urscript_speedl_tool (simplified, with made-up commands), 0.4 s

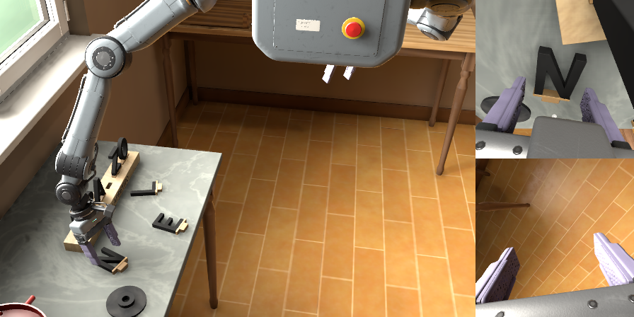R 337 933 1704, -27 96 5, 80 19 57, 94. L -377 1118 1064, 31 93 -18, 51 0 86, 72. Base. Camera 1961, -1 60 80, 100 1 0

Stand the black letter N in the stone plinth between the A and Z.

right: speedl(in_tool([0.000, 0.000, 0.000, 0.00, 0.00, 0.00]), a=5)
right: rq_move(0)
left: speedl(in_tool([0.013, 0.001, 0.050, 0.00, 0.00, 0.00]), a=5)
left: rq_move(60)
set_base([0.000, 0.000, 0.000])
